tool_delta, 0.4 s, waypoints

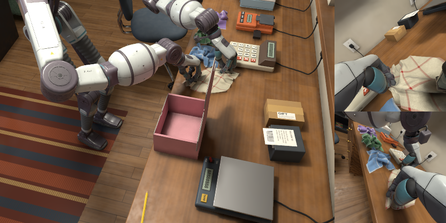R 100 975 1068, 1 100 1, 87 -1 50, 0, tips 17 64 147, 28 60 152, 4 66 152. L 272 975 1135, 2 100 0, -87 2 49, 0, tips 21 -67 146, 34 -57 151, 6 -66 153. Base. Camera 1743, 0 75 66, 100 0 0

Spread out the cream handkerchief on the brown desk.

R499499496501500500501t508518491i501485492m503491496 L500500493500500500500t505485491i495512493m501509496 B500500500
